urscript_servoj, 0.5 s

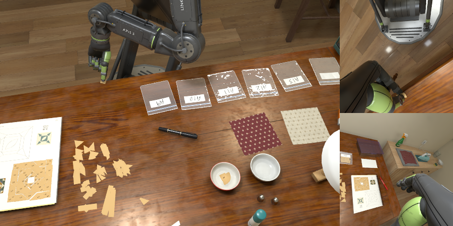R joints 126 5 -85 84 -91 95 -101, 449 72 515, 0 0 -100, 100 0 0, 96, tips 15 -12 123, 21 106 124, 4 106 125, -13 107 122, -28 104 102. L joints 20 27 -75 121 10 -94 -63, 289 88 7, 68 37 -63, 41 52 75, 0, tips 15 -35 124, 17 -49 125, 6 -43 71, -10 -40 63, -21 -39 57. Torso joints 459. Camera 749 676 846, -46 -30 -83, -55 83 0
servoj([2.2020, 0.0835, -1.4881, 1.4590, -1.5940, 1.6500, -1.7692]) # right
rq_move(0) # right
set_thumb([0.015, -0.012, 0.123]) # right
set_index([0.021, 0.106, 0.124]) # right
set_middle([0.004, 0.106, 0.125]) # right
set_ring([-0.013, 0.107, 0.122]) # right
set_little([-0.028, 0.104, 0.102]) # right
servoj([0.3482, 0.4661, -1.3052, 2.1067, 0.1705, -1.6455, -1.1001]) # left
rq_move(255) # left
set_thumb([0.015, -0.035, 0.124]) # left
set_index([0.017, -0.049, 0.125]) # left
set_middle([0.006, -0.043, 0.071]) # left
set_ring([-0.010, -0.040, 0.063]) # left
set_little([-0.021, -0.039, 0.057]) # left
set_torso([0.459])

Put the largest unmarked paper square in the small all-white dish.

servoj([0.3557, 0.4632, -1.3007, 2.1266, 0.1752, -1.6725, -1.1003]) # left
set_thumb([0.016, -0.047, 0.121]) # left
set_index([0.019, -0.039, 0.121]) # left
set_middle([0.006, -0.044, 0.065]) # left
set_ring([-0.010, -0.040, 0.059]) # left
set_little([-0.020, -0.041, 0.053]) # left
